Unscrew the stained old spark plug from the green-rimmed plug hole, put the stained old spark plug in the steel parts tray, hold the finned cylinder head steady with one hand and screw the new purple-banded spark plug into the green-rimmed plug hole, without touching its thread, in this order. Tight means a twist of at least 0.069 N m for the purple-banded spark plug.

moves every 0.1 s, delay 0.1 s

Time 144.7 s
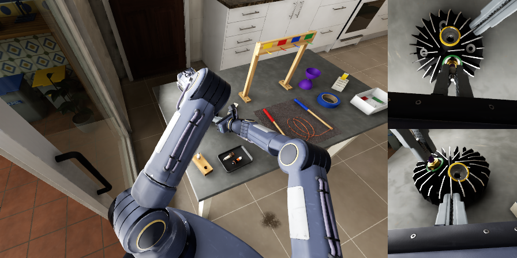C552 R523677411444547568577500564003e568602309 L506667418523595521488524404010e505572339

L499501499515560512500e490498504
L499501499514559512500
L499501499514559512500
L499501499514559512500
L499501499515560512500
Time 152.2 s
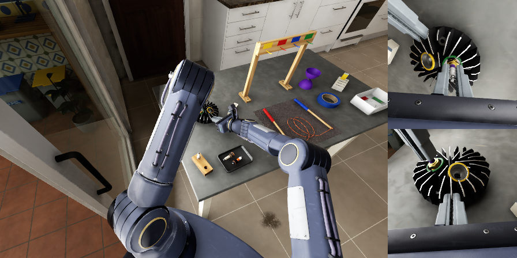C552 R523677411444547568577500564003e568602309 L506667418523595520403522507010e496568340

L499500500515559512500e489500505
L499500500515560512500
L499500500515560512500
L499500500515559512500
L499500500515560512500
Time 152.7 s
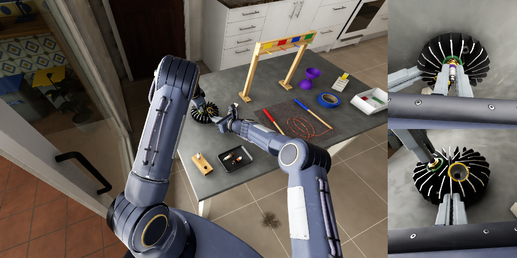C552 R523677411444547568577500564003e568602309 L506667418523595520469487594010e486565342

L499500499515559512500e487503505
L499500499515559512500
L499500499515559512500
L499500499513556511500
L499500499508536507500
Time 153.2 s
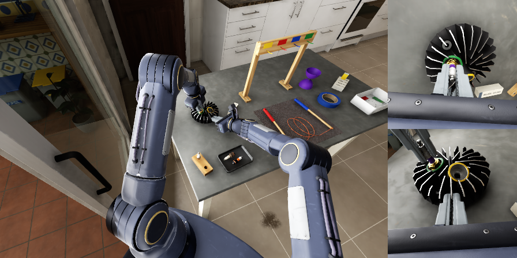C552 R523676411443547568577500564003e568602309 L506667418523595521568469566010e477564344

L499500499503514502500
hold
hold
L499500499500500500511
hold
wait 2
